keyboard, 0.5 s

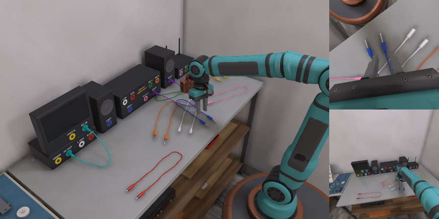R 162 879 1161, 7 99 -10, -83 0 -55, 29. Camera 955, -1 60 80, 100 2 0

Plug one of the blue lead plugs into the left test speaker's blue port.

> d1 f7 s3
